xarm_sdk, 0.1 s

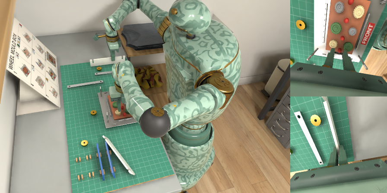R 393 -339 49, 0 0 -100, 0 -100 0, 5. L 430 68 70, 1 -1 -100, -100 3 -1, 24. Base. Camera 598 775 867, -25 -67 -70, -95 29 6
right.set_servo_cartesian([392.6, -338.7, 49.3, -180.0, 0.1, -0.2])
right.set_gripper_position(38)
left.set_servo_cartesian([430.4, 67.6, 70.5, -179.5, -0.3, -91.9])
left.set_gripper_position(185)
base.move(0.0, 0.0, 0.0)

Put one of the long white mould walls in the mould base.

right.set_servo_cartesian([391.5, -322.5, 68.7, -179.9, 0.1, 4.3])
right.set_gripper_position(0)
left.set_servo_cartesian([434.7, 138.0, 74.0, -180.0, -0.1, -85.4])
base.move(0.1, 0.2, 0.0)
